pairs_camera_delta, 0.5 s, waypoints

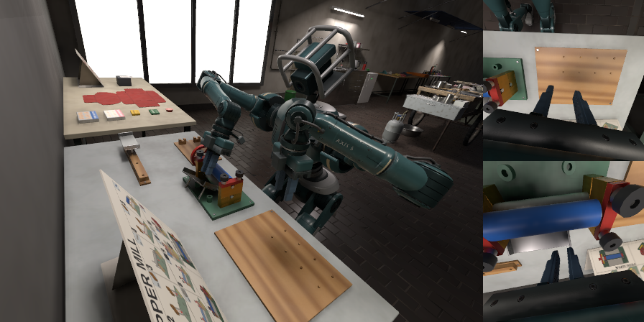R -117 30 770, -37 92 14, 67 37 -65, 16. L 112 80 610, -10 87 48, 38 48 -79, 38. Base. Camera 522, 11 -87 -48

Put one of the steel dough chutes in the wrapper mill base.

R: position x=+13 y=+37 z=+8 rotation rx=-2.7 ry=+0.6 rz=-1.6 | L: position x=+0 y=+0 z=+0 | base forward=+0 left=+0 turn_left=+0.0
